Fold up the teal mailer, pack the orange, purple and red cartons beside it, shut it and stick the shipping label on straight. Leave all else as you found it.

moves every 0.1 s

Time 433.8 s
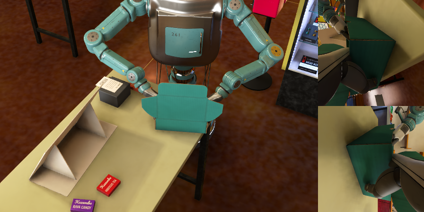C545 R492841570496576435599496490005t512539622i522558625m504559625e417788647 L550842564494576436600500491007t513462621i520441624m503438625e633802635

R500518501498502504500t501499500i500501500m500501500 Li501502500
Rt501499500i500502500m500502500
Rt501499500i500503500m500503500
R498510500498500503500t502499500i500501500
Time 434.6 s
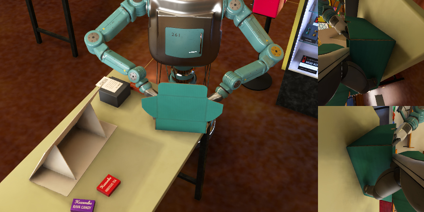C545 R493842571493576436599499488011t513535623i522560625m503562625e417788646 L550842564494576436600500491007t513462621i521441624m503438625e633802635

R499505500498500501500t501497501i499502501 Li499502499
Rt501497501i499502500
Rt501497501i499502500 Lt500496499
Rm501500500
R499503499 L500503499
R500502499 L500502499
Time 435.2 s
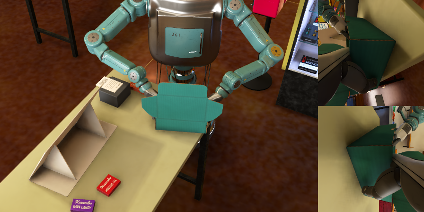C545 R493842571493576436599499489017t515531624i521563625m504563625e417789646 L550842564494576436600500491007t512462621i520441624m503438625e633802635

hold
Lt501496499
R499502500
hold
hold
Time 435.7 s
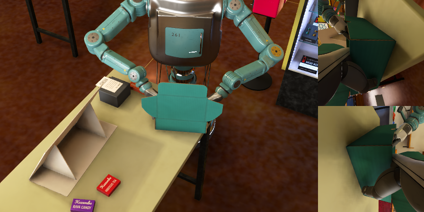C545 R493842571493576435599500489018t515530624i521563625m504563625e417789647 L550842564494576435600500491007t513462621i520441624m503438625e633802635

Li501503499
B500502498
Lt501496498 B500503497
Li500502500 B500504495
B500504494
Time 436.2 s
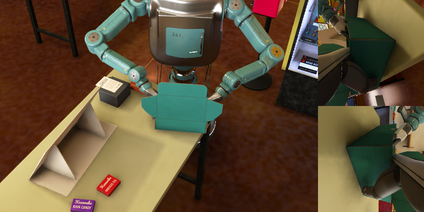C545 R493842571492576435599500488018t515530624i521563625m504563625e418789648 L550842564493576435600500490007t513462621i521441624m503438625e633802634

B500505493
Li499502499 B500507493
B500508491
Lt500496499 B500508490
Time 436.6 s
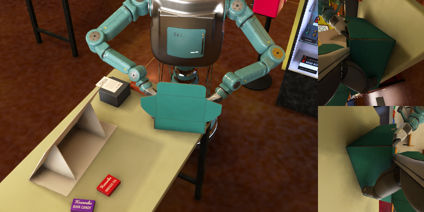C545 R492842572491576435599500485018t515530624i521563625m504563625e419789650 L549842563492576436599500488007t513462621i521441624m503438625e634802631

B499508489
B499509489
B500510489
B500510488
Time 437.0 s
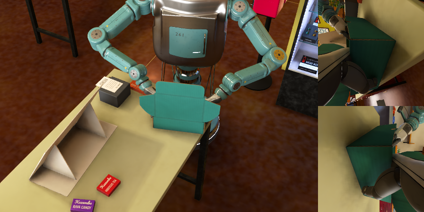C545 R491842573489576436598500482018t515530624i521563625m504563625e421789654 L548842563490576436599500485007t513462621i521441624m503438625e635802627

B500510487
B500510487
B500511487
B500511487
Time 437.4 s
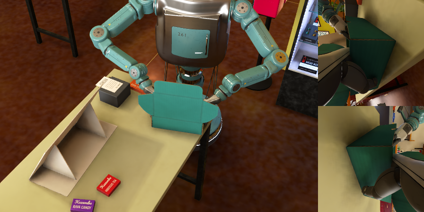C545 R490842574486576436598500478018t515530624i521563625m504563625e423789658 L546842562487576436598500481007t513462621i521441624m503438625e636802623

B500510488
B499510488
Lt500496498 B499510488
B500509489
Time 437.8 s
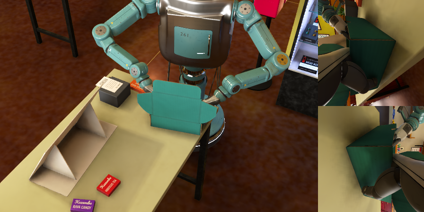C545 R490842576484576437597500474018t515530624i521563625m504563625e426789662 L545842561485576437597500477007t513462621i521441624m503438625e637802619

B500508490
B500508490
B500507491
B500506492
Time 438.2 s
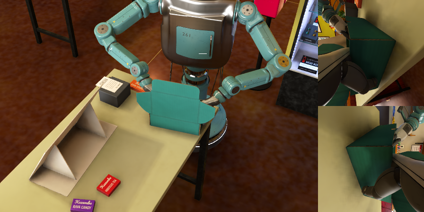C545 R489842577482576437596500472018t515530624i521563625m504563625e428789664 L544842560483576437597500474007t513462621i521441624m503438625e638802615

B500505493
Lt500496499 B500505494
B500504496
B500503497
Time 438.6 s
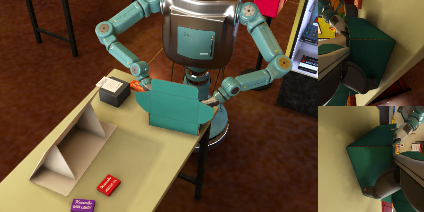C545 R488842577481576438595500470018t515530624i521563625m504563625e429789666 L543842560482576438596500472007t513462621i521441624m503438625e638802613

hold
Lt499496499
B500500499
B500502498
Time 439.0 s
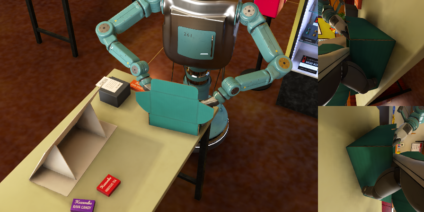C545 R488842578480576438595500469018t515530624i521563625m504563625e429789667 L543842560482576438596500472007t512462621i520441624m503438625e638802613

B499503497
Li501503500 B499504496
Lt500497499 B500505494
B500505493
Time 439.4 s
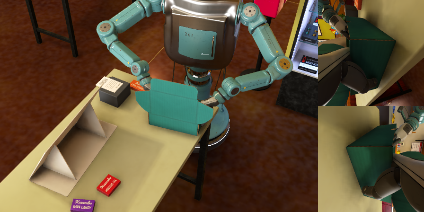C545 R488842578479576438595500468018t515530624i521563625m504563625e430789668 L543842560481576438596500470007t512462621i522441625m503438625e638802611

B500506492
Li499502499 B500507491
B500508490
Lt500496499 B500509490
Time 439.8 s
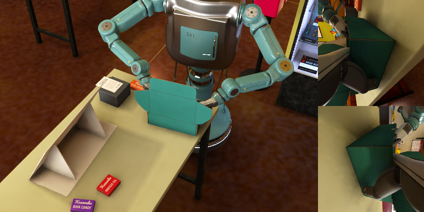C545 R488842579478576439594500465018t515530624i521563625m504563625e432789670 L542842559479576439595500468007t513462621i521441624m503438625e639802608

B500509489
Li500502499 B500509488
B500510488
B499511488
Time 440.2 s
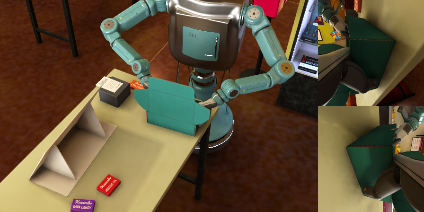C545 R487842580475576439592500462018t515530624i521563625m504563625e435789673 L540842558477576439593500464007t513462621i521441624m503438625e639802604

B499511487
Lt501497498 B500510487
B500510487
Li499503499 B500510487
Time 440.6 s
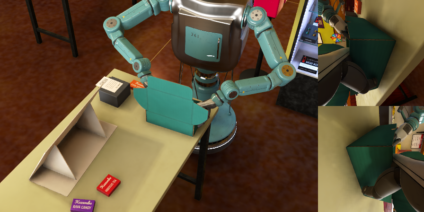C545 R486842582473576441591500458018t515530624i521563625m504563625e438789677 L539842558474576440592500461007t513462621i521441624m503438625e639802600

B500510488
B500510488
Lt500496499i500502499 B500510488
B499509489
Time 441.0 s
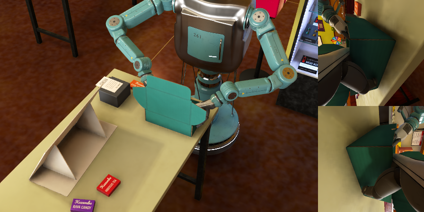C545 R486842583471576442589500455018t515530624i521563625m504563625e441789680 L537842557472576441590500457007t513462621i520441624m503438625e639802595

B499509490
B500508491
B500507491
B500506492
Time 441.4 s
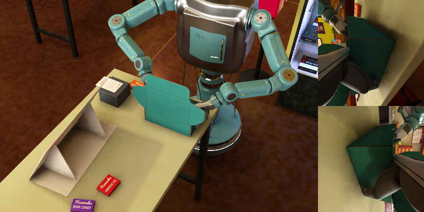C545 R486842585469576442588500452018t515530624i521563625m504563625e444789683 L536842557471576442589500455007t513462621i520441624m503438625e639802592

B500505493
Li501502499 B500505495
B500504496
B500503497
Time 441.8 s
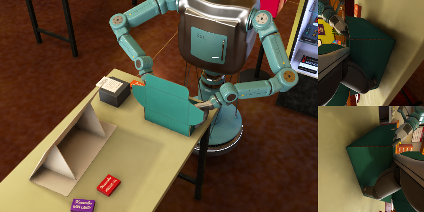C545 R486842585468576443587500451018t515530624i521563625m504563625e445789684 L536842557470576443588500453007t513462621i521441624m503438625e639802590

B500501498
Lt500496499 B500501498
Li499503500 B500504495
B500508491
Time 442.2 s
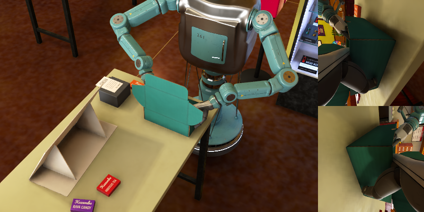C545 R485842586468576443587500450018t515530624i521563625m504563625e446789685 L535842557469576443588500452007t513462621i521441624m503438625e639802589

B500507491
hold
hold
hold
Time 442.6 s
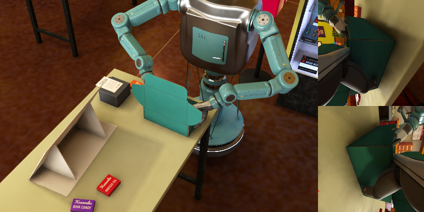C545 R485842586467576444586500449018t515530624i521563625m504563625e447789686 L535842557468576443587500451007t513462621i521441624m503438625e639802587

hold
R500500500500500500500t500497500i500503500m500503500 L500500500500500500500t500499499i500500499m500498500
Rt500492500i500508500m500508500 Lt501509501i500491500m500490500
Rt500489500i500511500m500511500 L500500499t502516503i500484501m500488500
Lt503518503m501490500
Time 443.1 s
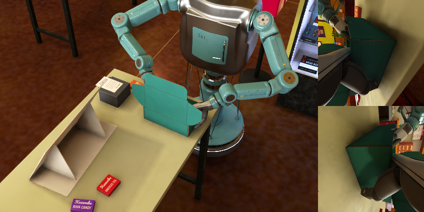C545 R485842586467576444586500449031t515524624i521570625m504570625e447789686 L535842557468576444587500451022t514469622i521433625m503430625e639802587

Lt502511502
Li500498500
Lt500501500
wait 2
R500500499
L500500500
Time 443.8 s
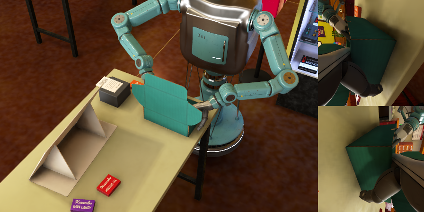C545 R485842586467576444586500449040t514519624i521575625m504575625e447789686 L535841557468576444587500451040t515480624i521426625m504426625e639802587

R500499500
R499497500501500499500 L500497499501500499500
R498485498507500496500 L499485498507500496500
R498472497513500493500 L497472498513501493500
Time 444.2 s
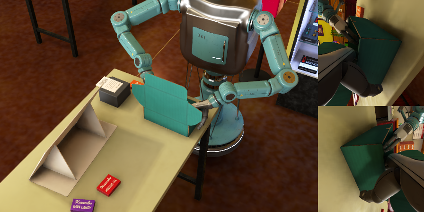C545 R485839586469579447586500449040t515519624i521575625m504575625e447786685 L535839556471579447587500451040t515480624i521426625m504426625e638800586

R498465497516500491500 L496465498516502491500
R498465498517500490500 L497465498517502490500
R499465497517500489500 L497465497517501490500
R499467497516500490500 L497468498516501491500
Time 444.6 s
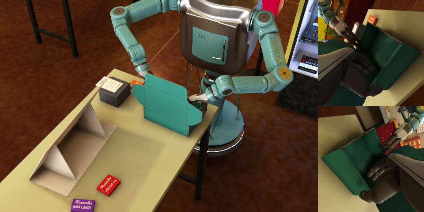C545 R484823586482594470586500449040t515519624i521575625m504575625e447775678 L534823556483594471586500449040t515480624i521426625m504425625e628791580

R500479498511500493500 L498479499510501494500
hold
hold
hold
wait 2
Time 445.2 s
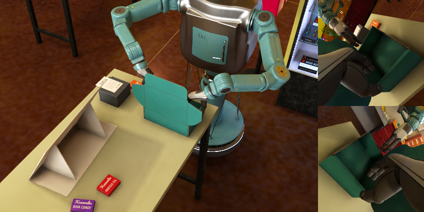C545 R484820585486596477586500449040t515519624i521575625m504575625e449773675 L534820556486596477586500449040t515480624i521426625m504425625e623787578

R500500501 L500500500
hold
hold
hold
R498501508500508500500t501495500i500505500m500505500 L502483500503493502500
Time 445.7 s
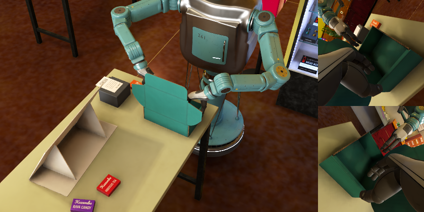C545 R484820586486596476586500449040t515519624i521575625m504575625e449772675 L534820556486596476586500449040t515480624i521426625m504425625e623787578

R496502515501516499500t501489500i500510500m500510500 L505466500505486503500
R495502519501519499500t500485500i500515500m500515500 L509458501506482504500
R495502519502519498500 L510459501506482504500
R494502518502519498500t500493500e493493518 L512461501506482505500e518484499
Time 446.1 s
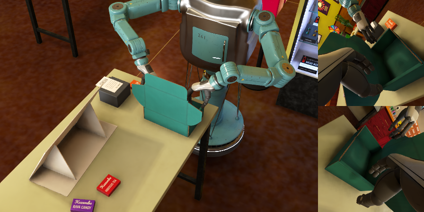C545 R482821593482597482570500429068t515506624i521589626m504588626e445771683 L537804557486597481595508470040t515480624i521426625m504425625e629782578

R494502518502519498500 L513461501506482505500e518483499
R495502518501519498500 L514461501506482506500
R495503518501519498500 L514461501505483506500
R494503518501519498500 L514460502505483506500
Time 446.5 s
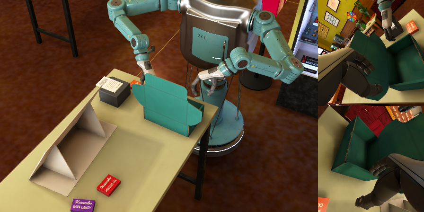C545 R480822601481597489548500412073t515503624i521590625m504590625e442770690 L542788557482597484598517496040t515480624i521426625m504425625e636776578

R494504518501519498500 L514461502505482506500
R494504518501519498500 L514461502504482506500
R495504518501519498500 L515462502503482507500
R495504518501519498500 L514461502503483507500
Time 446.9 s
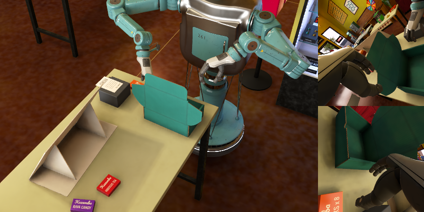C545 R477823609481598495522500403073t515503624i521590625m504590625e441771696 L548771558477596485594526523040t515480624i521426625m504425625e642770579

R494505518501519498500 L514461502502483507500
R494506517500519498500 L513461502502482507500
R494507517500519498500e499501508 L512462502502483507500e505480502
R495508517500519497500 L509468502501486506500
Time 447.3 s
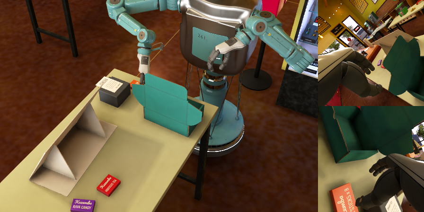C545 R475826617484599501494500400073t515503624i521590625m504590625e441772700 L554754559471594481582534547040t515480624i521426625m504425625e644762579

R495508516500519498500 L505477501500490504500
R495511516500519498500 L501488500500495502500
R495512514500519498500 L500496500500498501500
R496515512500519498500
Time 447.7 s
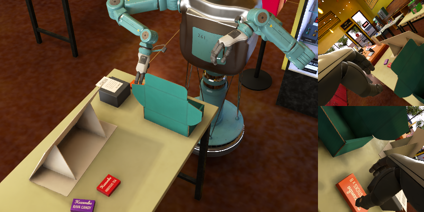C545 R473830623488599504467500406073t515503624i521590625m504590625e441775702 L555748559470593478575537554040t515480624i521426625m504425625e644759579

R497516509499518498500
R498514505499515499500
R499511502500511499500
R500506501
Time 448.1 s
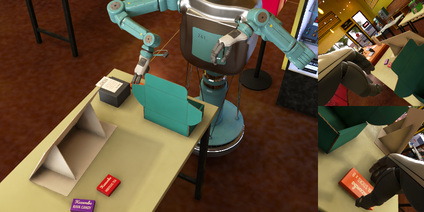C545 R472836626491599506447500415073t515503624i521590625m504590625e441779700 L555748559469593478575538554040t515480624i521426625m504425625e644759580

R500502500500502500500
hold
R500500500
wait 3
R500499500
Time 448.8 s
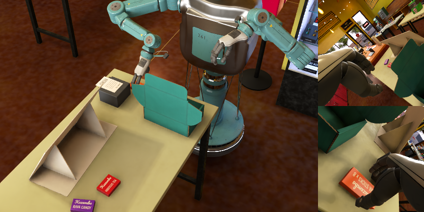C545 R472836626491599506445500416073t515503624i521590625m504590625e442779699 L555748559469593478575538554040t515480624i521426625m504425625e644759579

hold
hold
hold
R500507500
R500515501
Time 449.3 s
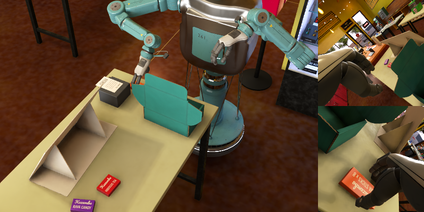C545 R472837626491599506445500416073t515503624i521590625m504590625e442780699 L555748559469593478575538554040t515480624i521426625m504425625e644759579

R501519501500499500500e501505500
R501517501
R500510500
R500504500
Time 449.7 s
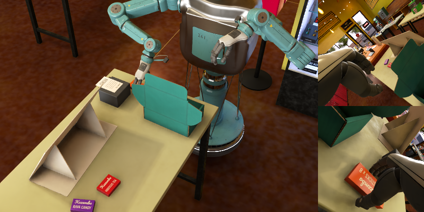C545 R472843626491599506446500416073t515503624i521590625m504590625e442782699 L555748559469593478575538554040t515480624i521426625m504425625e644759580

hold
hold
Rt500503500i500498500m500497500
Rt500505500i500495500m500495500
Rm500495500
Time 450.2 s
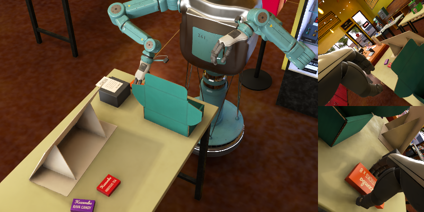C545 R472844626491599506446500416066t515506624i521587625m504587625e442782699 L555748559470593478575537554040t515480624i521426625m504425625e644759580

Rt500504500i500495500m500495500
Rt500504500i500495500m500495500
Rt500504500i500495500m500495500
Rt500504500i500495500m500495500
